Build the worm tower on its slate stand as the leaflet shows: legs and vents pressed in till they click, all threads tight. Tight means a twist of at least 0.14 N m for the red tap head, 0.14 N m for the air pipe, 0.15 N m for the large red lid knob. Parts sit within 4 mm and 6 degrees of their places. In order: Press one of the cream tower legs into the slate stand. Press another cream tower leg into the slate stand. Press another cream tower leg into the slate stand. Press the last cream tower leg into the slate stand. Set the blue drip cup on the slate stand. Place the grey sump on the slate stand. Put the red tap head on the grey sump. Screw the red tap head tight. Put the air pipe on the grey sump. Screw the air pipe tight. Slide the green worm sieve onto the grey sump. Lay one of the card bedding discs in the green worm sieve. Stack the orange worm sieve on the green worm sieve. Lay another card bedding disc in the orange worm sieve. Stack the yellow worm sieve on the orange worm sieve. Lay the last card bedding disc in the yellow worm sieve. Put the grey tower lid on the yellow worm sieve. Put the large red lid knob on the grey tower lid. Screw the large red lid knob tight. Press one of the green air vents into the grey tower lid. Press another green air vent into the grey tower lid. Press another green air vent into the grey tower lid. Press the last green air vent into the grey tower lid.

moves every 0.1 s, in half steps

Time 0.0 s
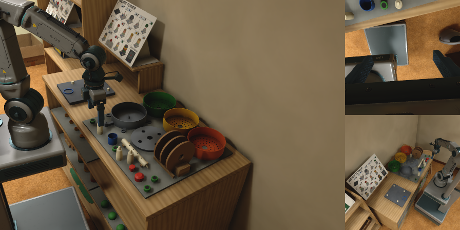C535 R445669481500600500548500413110e364578493

hold
R507514506500498500500
R518538512500496500468
R533566520500492500500
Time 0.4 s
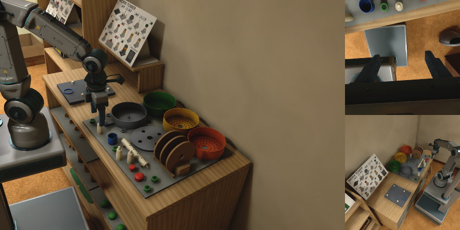C535 R448674482500600500550500413078e367578493

R543586527500490500466
R547596532500488500500
R549598531500488500495
R549598531499488498500
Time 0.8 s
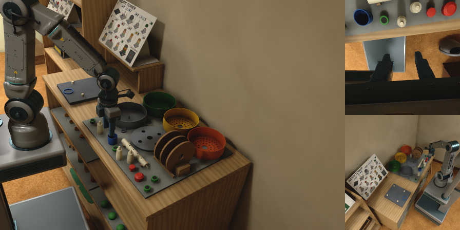C535 R457693488499600500557500418044e387578493

R549598531501488497500
R543586527501490497500
R534568522502492499500
R522542514
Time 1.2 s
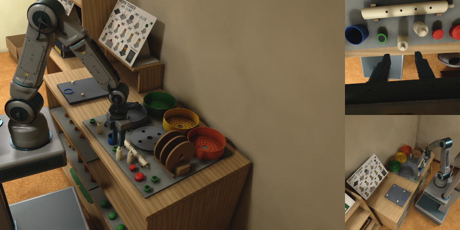C535 R465709493499600500562501422044e406583495

R510518507499498498500
R503504501
hold
hold
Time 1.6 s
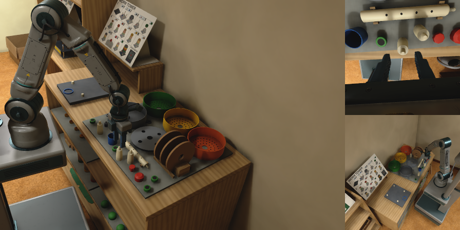C535 R466710494500600500563500422044e409584495

R502524499
R502552499
R502578499
R500584500
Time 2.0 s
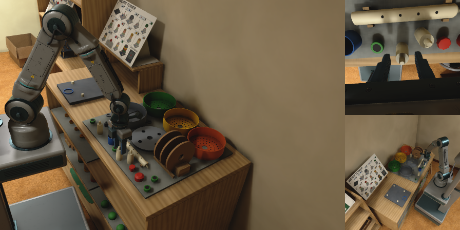C535 R466722493500600500563500422044e417587495

R498572501
R498554501
R499528498
hold
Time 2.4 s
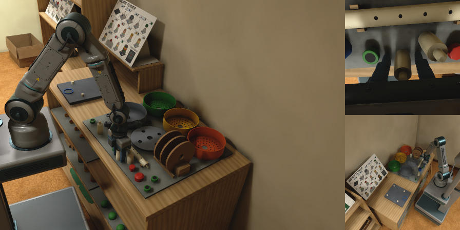C535 R466731493500600500563500422044e427593495

hold
R500498500500500500471
hold
hold
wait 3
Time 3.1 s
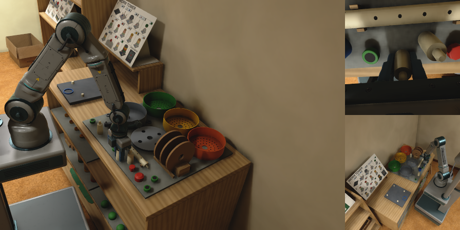C535 R466731493500600500563500422026e427593495

R499472503
R498442510
R490418531
R482416554
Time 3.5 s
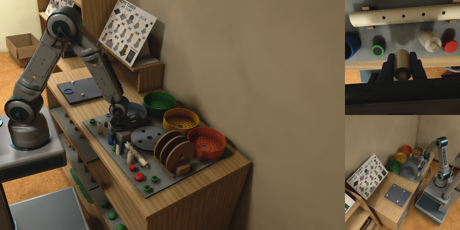C535 R465721496500600500563500422026e418588497

R474430579501500502500
R468450595
R464472606
R463484608
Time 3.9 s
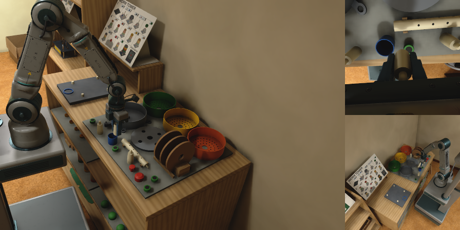C535 R459710514500600500562500422026e405583502

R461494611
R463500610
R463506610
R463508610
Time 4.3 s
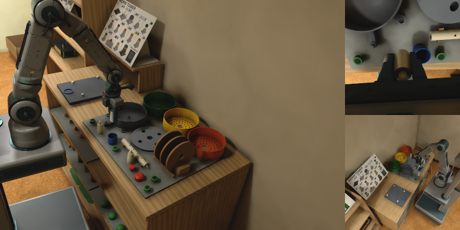C535 R452710536500600500562500422026e403583509

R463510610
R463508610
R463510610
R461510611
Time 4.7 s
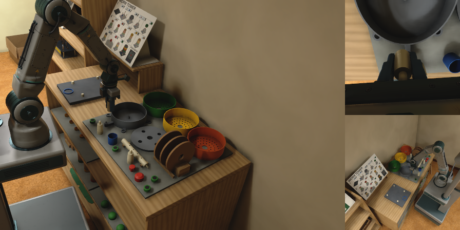C535 R444711559500600500562500422026e404585519

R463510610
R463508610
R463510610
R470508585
